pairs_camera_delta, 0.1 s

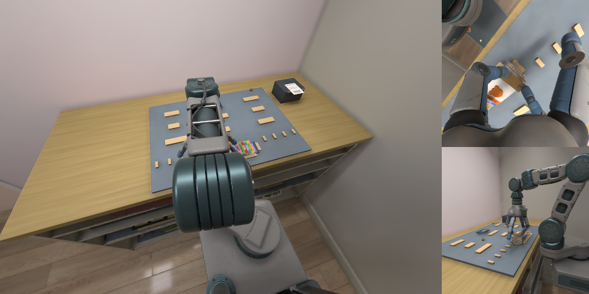R -51 9 619, 0 60 80, -28 -77 57, 43, tips 0 -30 157, 111 0 148, 0 32 157, -112 0 148. Base. Head -17 53. Camera 1545, 0 -60 -80

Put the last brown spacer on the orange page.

position x=+0 y=+4 z=+3 grip=-15 thumb thumb_x=+0 thumb_y=+3 thumb_z=-1 index index_x=+0 index_y=+0 index_z=+0 middle middle_x=+0 middle_y=-5 middle_z=-2 ring ring_x=+0 ring_y=+0 ring_z=+0 | base forward=+0 left=+0 turn_left=+0.0
